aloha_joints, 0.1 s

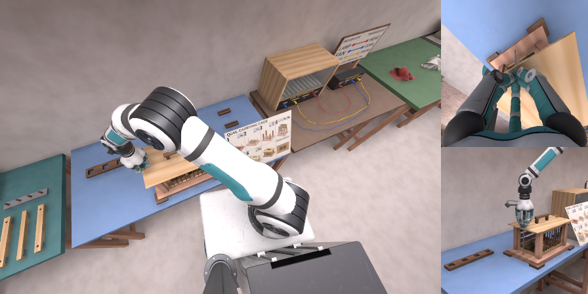R joints -54 49 87 0 44 130, 411 487 227, 0 0 -100, 25 -97 0, 4, tips 0 -5 145, 9 -4 147, 9 9 145, -5 11 145, -9 -1 147. Torso joints 893. Base. Camera 6 175 1004, 49 -10 -87, -19 -98 0
[-0.947, 0.855, 1.522, -0.004, 0.766, 2.266, 0.03, 0.000, -0.005, 0.145, 0.009, -0.004, 0.147, 0.009, 0.009, 0.145, -0.005, 0.011, 0.145, -0.009, -0.001, 0.147, 0.893, 0.000, 0.000, 0.000]

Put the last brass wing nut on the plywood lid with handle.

[-0.943, 0.853, 1.521, 0.000, 0.762, 2.652, 0.10, 0.000, 0.014, 0.130, -0.023, 0.007, 0.120, -0.009, -0.013, 0.124, 0.010, -0.014, 0.123, 0.024, 0.007, 0.119, 0.893, 0.000, 0.000, 0.000]
